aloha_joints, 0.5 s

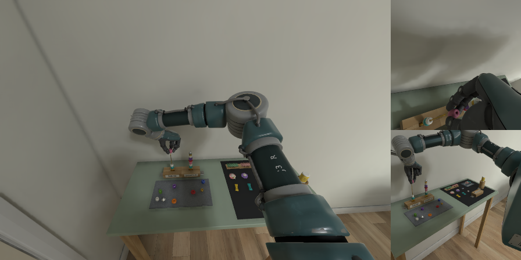R joints 109 21 -111 85 78 -99 123, 613 -104 172, 0 0 -100, 43 -90 0, 7, tips 15 35 124, 24 55 126, 6 58 125, -10 42 57, -22 41 52. Torso joints 629. Base. Camera 137 -36 573, 79 -32 -53, -38 -93 0
[1.902, 0.371, -1.943, 1.475, 1.369, -1.726, 2.152, 0.07, 0.015, 0.035, 0.124, 0.024, 0.055, 0.126, 0.006, 0.058, 0.125, -0.010, 0.042, 0.057, -0.022, 0.041, 0.052, 0.629, 0.000, 0.000, 0.000]

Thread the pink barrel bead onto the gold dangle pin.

[1.870, 0.358, -1.949, 1.450, 1.348, -1.706, 2.155, 0.00, 0.015, 0.041, 0.123, 0.023, 0.052, 0.124, 0.006, 0.056, 0.124, -0.010, 0.041, 0.058, -0.021, 0.040, 0.053, 0.629, 0.000, 0.000, 0.000]
